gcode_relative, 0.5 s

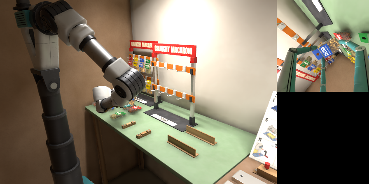R 473 -121 136, 93 12 -34, -21 95 -24, 75, tips 0 -29 200, 62 35 200, -26 17 200. Base. Camera -374 -1014 572, 67 67 -32, 69 -72 -6

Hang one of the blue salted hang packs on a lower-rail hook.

G91 G1 X15.7 Y-31.6 Z17.7 A-10.4 B-0.8 C-9.1 S60.0
